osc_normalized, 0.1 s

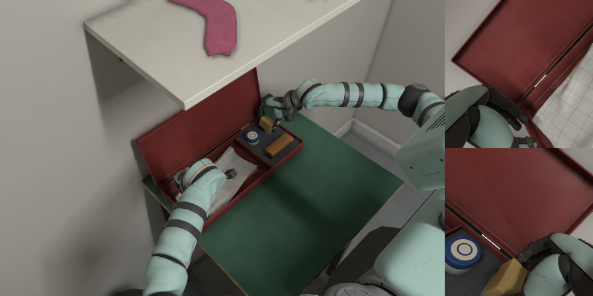R 643 -161 61, 9 18 -98, 100 0 10, 41, tips 12 11 105, 17 64 105, 3 65 105. L 574 212 107, 0 0 -100, -100 -1 0, 19, tips 12 -23 104, 17 -55 105, 3 -56 106. Base. Camera 110 470 919, 49 -40 -77, -67 -74 -4

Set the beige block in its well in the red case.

[0.001, 0.000, -0.010, 0.000, 0.000, 0.000, 0.35, 0.000, 0.000, 0.000, 0.000, 0.000, 0.000, 0.000, 0.000, 0.000, 0.000, 0.000, 0.000, 0.000, 0.000, 0.000, 0.51, 0.000, 0.000, 0.000, 0.000, 0.000, 0.000, 0.000, 0.000, 0.000, 0.000, 0.000, 0.000]
